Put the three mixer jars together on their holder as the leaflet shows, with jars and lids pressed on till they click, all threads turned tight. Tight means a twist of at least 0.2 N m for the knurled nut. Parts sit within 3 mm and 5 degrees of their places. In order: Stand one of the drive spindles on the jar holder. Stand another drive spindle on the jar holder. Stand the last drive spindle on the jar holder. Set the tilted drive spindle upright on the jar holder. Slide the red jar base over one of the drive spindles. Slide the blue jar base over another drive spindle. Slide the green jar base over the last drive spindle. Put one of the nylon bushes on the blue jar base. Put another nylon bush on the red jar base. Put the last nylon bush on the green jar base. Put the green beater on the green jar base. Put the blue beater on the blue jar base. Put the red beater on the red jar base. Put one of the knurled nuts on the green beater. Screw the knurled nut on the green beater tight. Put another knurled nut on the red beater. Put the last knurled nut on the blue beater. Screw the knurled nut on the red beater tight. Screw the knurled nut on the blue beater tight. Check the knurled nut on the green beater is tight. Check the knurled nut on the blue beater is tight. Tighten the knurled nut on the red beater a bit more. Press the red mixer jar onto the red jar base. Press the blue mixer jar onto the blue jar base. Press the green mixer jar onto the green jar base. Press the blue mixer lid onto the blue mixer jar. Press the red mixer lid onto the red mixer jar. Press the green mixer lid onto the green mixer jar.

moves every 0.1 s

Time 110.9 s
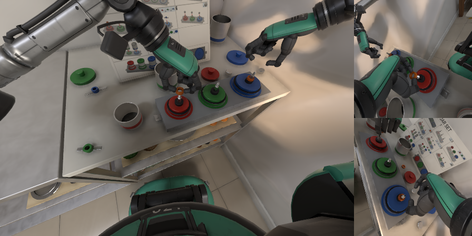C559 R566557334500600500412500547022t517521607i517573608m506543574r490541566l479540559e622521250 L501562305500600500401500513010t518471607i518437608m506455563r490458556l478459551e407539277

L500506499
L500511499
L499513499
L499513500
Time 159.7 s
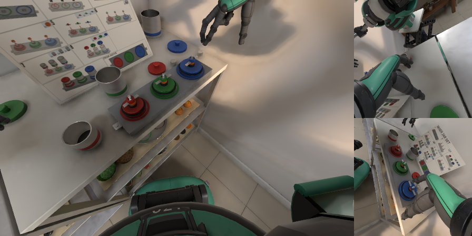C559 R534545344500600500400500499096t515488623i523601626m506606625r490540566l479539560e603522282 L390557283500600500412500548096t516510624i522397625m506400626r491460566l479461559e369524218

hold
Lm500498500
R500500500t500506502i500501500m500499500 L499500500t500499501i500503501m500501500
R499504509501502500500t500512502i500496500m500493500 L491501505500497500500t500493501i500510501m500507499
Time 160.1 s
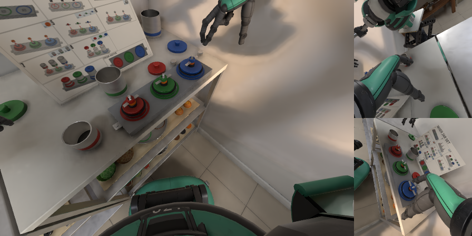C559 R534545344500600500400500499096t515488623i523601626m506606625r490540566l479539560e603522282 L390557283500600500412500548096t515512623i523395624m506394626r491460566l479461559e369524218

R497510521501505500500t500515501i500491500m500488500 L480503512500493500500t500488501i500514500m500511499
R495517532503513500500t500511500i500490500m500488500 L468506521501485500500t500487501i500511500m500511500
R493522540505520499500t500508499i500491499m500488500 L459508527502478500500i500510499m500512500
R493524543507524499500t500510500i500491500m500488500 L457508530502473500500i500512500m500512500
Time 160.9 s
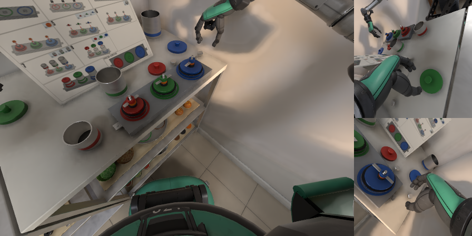C559 R530562376508599511414501552043t515519625i523577626m506577626r490540566l479539560e593525290 L362563308500600503400500493050t515490624i523425625m506424625r491460566l479461559e372525235

R494520539506521497500t500498500i500499500m500499500r499500500l500501500 L482506551505475502500t500499500i500501500m501500500
R496519527504515498500t500499500i500499500r499500500l500501500 L490505551507473503500t500496500i500504500m500502500r500500499l500500499
R497518515503509499500t500504500i500495500m500497500r500500499l500500499 L497504552507472503500i500501500m500502500r499500500l500500501
R499515506502504499500t500503500i500497500r501500500l500499500 L501503554507472503500t500495500l500500501e506499517
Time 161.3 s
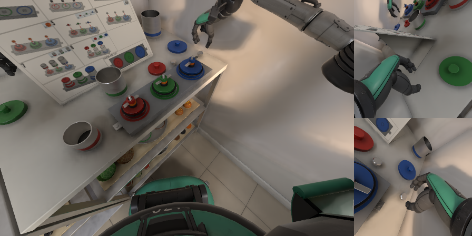C559 R528571388514598514428500569042t515519624i523575625m506575625r490540566l479540559e585526295 L358567329495599509410499456041t515483624i523428625m506427625r490460566l479461559e376526246

R500509502t500504500 L503503555506473503500m500501500
R500504500t500499500 L503503551506475504500t500494499i500502500m500503499r500500498l500500498
Rt500499500 L503504544505478504500t500498500i500499500m500499500r501500500l500501500
L502508531504484503500m500499500
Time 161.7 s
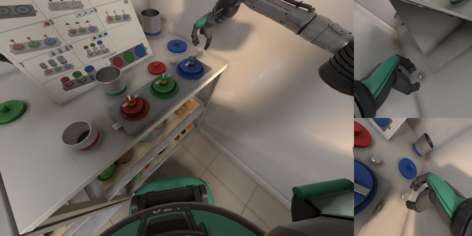C559 R528573388515598515429500570038t515520624i523573625m506574625r490540566l479539559e585527294 L358568350487598512431500427035t515478624i523428625m506428625r490460565l478461559e380526254

L501513519502491502500r500500501l500500501
L500513508501496501500t500501500
L501508503
L500503500
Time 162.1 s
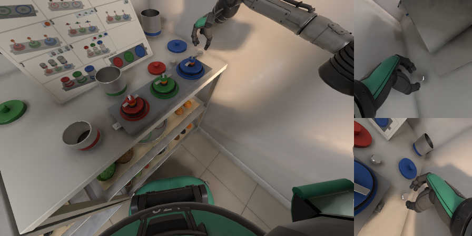C559 R528573388515598515429500570038t515520624i523573625m506574625r490540566l479539559e585527294 L359573355484598512438500422038t515480624i523427625m506427625r490460566l478461560e382528257

hold
hold
R501508500
R502516500
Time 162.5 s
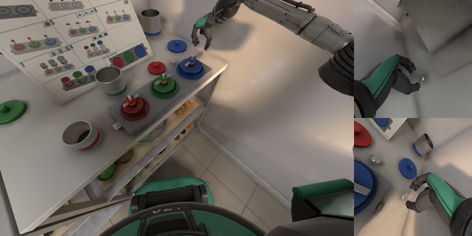C559 R528574388514598515429500570038t515520624i523573625m506574625r490540566l479539559e585528295 L359573355484598513438500422038t515480624i523427625m506427625r490460566l478461560e382528257

R502519500
R501516500e501503499
R500512499
R500507499
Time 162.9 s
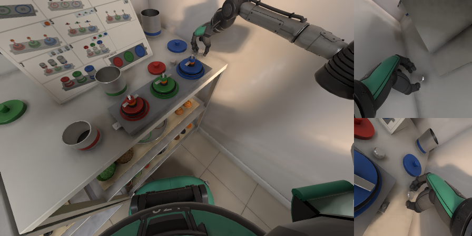C559 R529581388515598515429500570038t515520624i523573625m506574625r490540566l479539559e585529294 L359573355484598512438500422038t515480624i523427625m506427625r490460566l478461560e382528256

R500503500
hold
Ri501501500
hold
Rt500503500i501498500m500498500
R501501499t500508500i500492500m500492500
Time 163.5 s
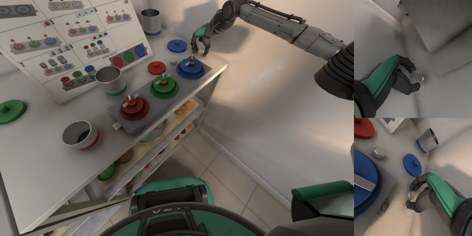C559 R529581388514598515429499570037t515521624i524572625m506573625r490540566l479539559e585530294 L359573355484598513438500422038t515480624i523427625m506427625r490460566l478461560e382528256

R500499499500498499500t500512500i500489500m500489500
Rt500503500i500499500m500499500
Rt501509498i499496499m500497499r500500498l500501498
Rt501514496i499494498m500495498r500500497l501500497
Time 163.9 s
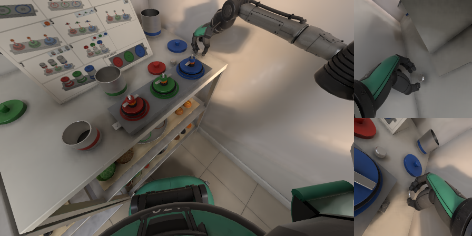C559 R529581388515598516427500569023t515529624i524566625m506567625r490540565l478539559e586530294 L359573355484598513438500422038t515480624i523427625m506427625r490460566l478461560e382528256

Rt502516495i499491498m500492497l501501497
Ri499491498r500500497l501501497
Rm500493498r500500497
Rt501514496l500500498
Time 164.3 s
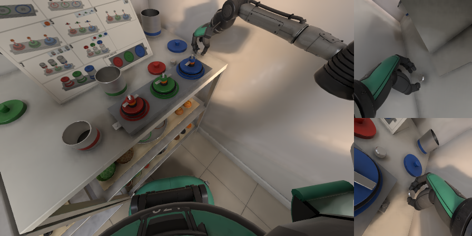C559 R529581388515598516427500569019t515531624i524565625m506565624r491540562l479540555e585530294 L359573355484598513438500422038t515480624i523427625m506427625r490460566l478461560e382528256

R500497500r499500497l500500498
R500486499500498500500
R499472497500495500500r500501497l500501498
R496463492500486500500
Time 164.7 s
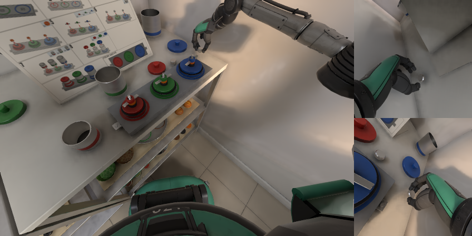C559 R529576387514598516425500566019t515531624i524565625m506565625r490540558l479540553e586528294 L359573355484598512438500422038t515480624i523427625m506427625r490460566l478461560e382528256

R492462486500477500500
R489468480500471500500r499501499l500501499
R486475476500468500500
R482482471499468500500e498497500
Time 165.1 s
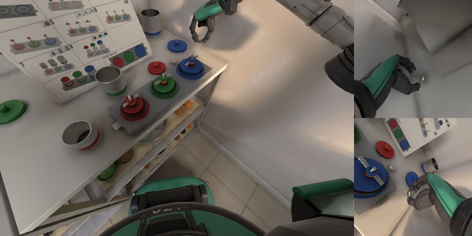C559 R524562380508598521406500533019t515531624i524565625m506565625r490542557l478542551e586526294 L359573355484598513438500422038t515480624i523427625m506427625r490460566l478461560e382528256

R479486467499469500500r500501499e497497501
R478488465500469500500e496499502
R479491464499469500500e494501503
R479491465499469500500e491499505
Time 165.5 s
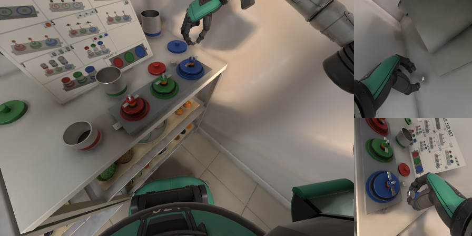C559 R515557366498598522401501489019t515531624i524565625m506565625r490542556l478542551e585526295 L359574355484598513438500422038t515480624i523427625m506427625r490460566l478461560e382528257

R478491465499469500500
R477490465499469500500
R477490464499469500500
R478490464499469500500
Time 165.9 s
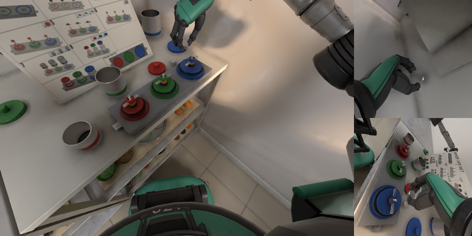C559 R505553352489598518415500447019t515531624i524565625m506565625r490542556l478542551e580525297 L359574355484598513438500422038t515480624i523427625m506427625r490460566l478461560e382528256

R478490465500469500500
R478490465500469500500e479494507
R478491465499469500500e476493507
R479493468499470500500
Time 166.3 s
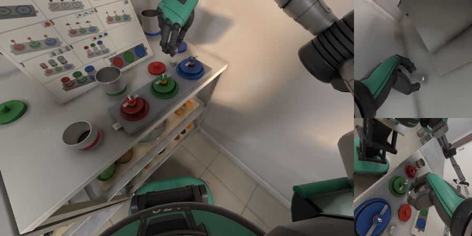C559 R495549337482598511448500415019t515531624i524565625m506565625r490542556l478542551e571524300 L359574355484598513438500422038t515480624i523427625m506427625r490460566l478461560e382528257

R481498471500472500500
R485509478500479499500
R490518485499486499500
R496518493499492500500
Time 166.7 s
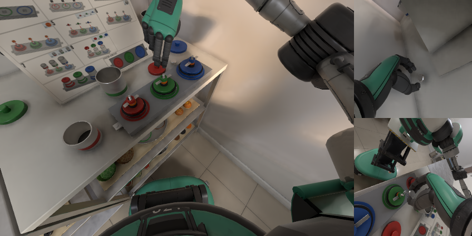C559 R489551328480598506475501403019t515531624i524565625m506565625r490542556l478542551e564526302 L359574355484598513438500422038t515480624i523427625m506427625r490460566l478461560e382528257

R499513498
R500508500
R500506499
hold
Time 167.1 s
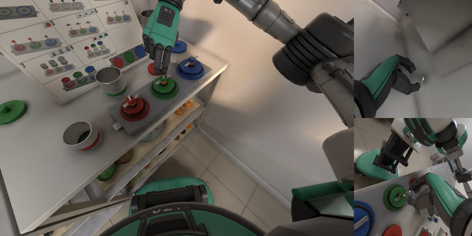C559 R488557326480598504480500402019t515531624i524565625m506565625r490542556l478542551e563528302 L359574355484598513438500422038t515480624i523427625m506427625r490460566l478461560e382528257

R501501500
hold
hold
R500501501499500499500
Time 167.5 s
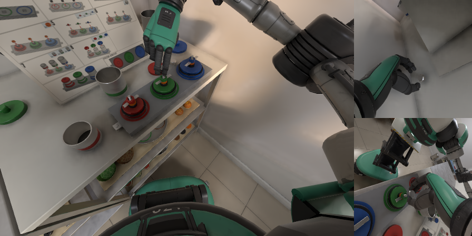C559 R489557326480598504480500402019t515531624i524565625m506565625r490542556l478542551e564528302 L359574355484598513438500422038t515480624i523427625m506427625r490460566l478461560e382528257

R499503501498500498500
R499503501497500498500
R500503501497500498500
R500502501
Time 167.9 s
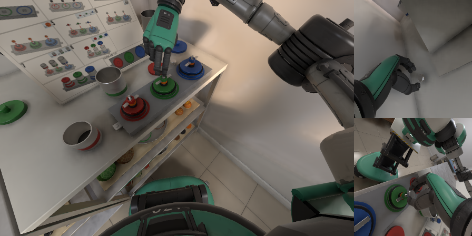C559 R488559327482598500480497402019t515531624i524565625m506565625r490542556l478542551e561529302 L359574355484598513438500422038t515480624i523427625m506427625r490460566l478461560e382528257

hold
hold
R500501500
R500503500e501498500
R500505500
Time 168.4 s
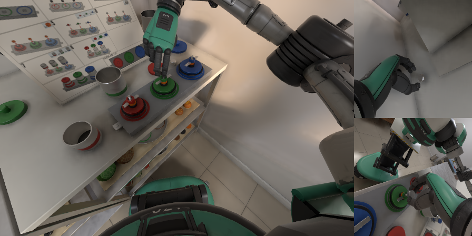C559 R488560327483599500480496402019t515531624i524565625m506565625r490542556l478542551e561529302 L359574355484598513438500422038t515480624i523427625m506427625r490460566l478461560e382528257

R500505500
R500505499500500499500
R500504499t500514496i499491497m500493497
hold
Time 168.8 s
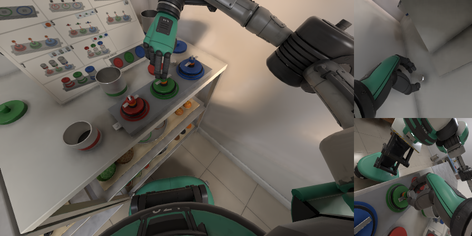C559 R488562327484599500480497402019t515531624i524565625m506565625r490542556l478542551e561529302 L359574355484598513438500422038t515480624i523427625m506427625r490460566l478461560e382528257

R500501500
hold
hold
R500501500500511500500
R500501499500523500500t501516495
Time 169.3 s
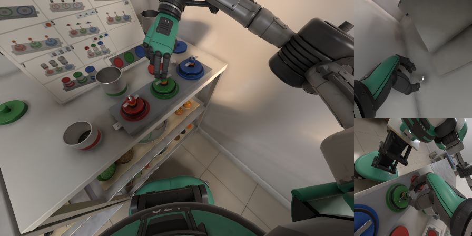C559 R488562327484599501474497403019t514531624i524564625m506564624r490542556l478542551e562529302 L359574355484598513438500422038t515480624i523427625m506427625r490460566l478461560e382528257

R501501499500536500500e539505492
R501501499500546500500
R500501498500551501500
R499501499500553501500e545496482
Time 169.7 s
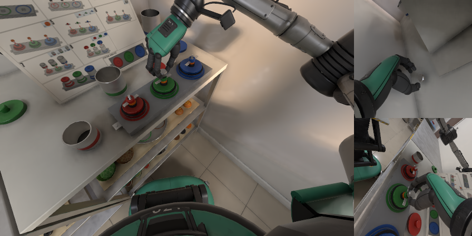C559 R488562327489599512418497443019t513531624i524564625m506565624r490542556l478542551e579531297 L359573355484598513438500422038t515480624i523427625m506427625r490460566l478461560e382528257

R499502499500553501500
R499502499500553501500
R499502499500551501500t504516495m500492497
R499502499500549501500
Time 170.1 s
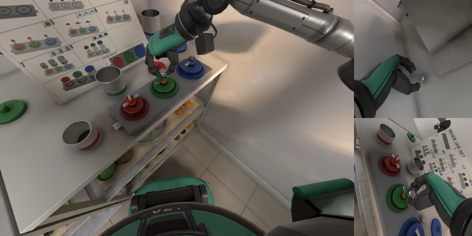C559 R488562326499599517401497514019t514531624i524564625m506564624r490542556l478542551e592526291 L359573355484598513438500422038t515480624i523427625m506427625r490460566l478461560e382528257

R498502500500549500500e496485502
R498502500500550500500
R498502501501551500500
R498501501501552500500e464490517
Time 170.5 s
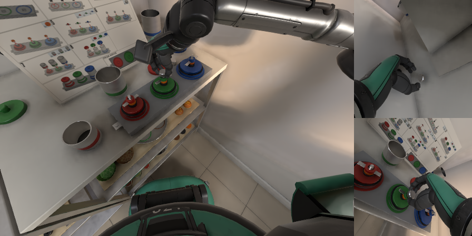C559 R488562326510599513435497576019t514530624i524564625m507564624r490542556l478542551e587521294 L359573355484598513438500422038t515480624i523427625m506427625r490460566l478461560e382528257

R498501501501553500500
R498501502501552500500e452491516
R499501502501543500500
R499501501500533499500t505517495i498492498m499493498e467493507
